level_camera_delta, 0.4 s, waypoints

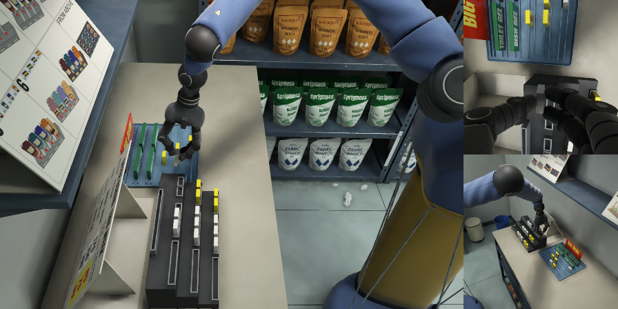R -123 831 858, -18 98 -7, 98 18 0, 8, tips 0 -16 177, 15 14 178, -15 13 179. Base. Camera 1037, 3 70 71, 100 -5 0

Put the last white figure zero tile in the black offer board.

R516500381496500507492t500508497i500495498m500494498 B500500500
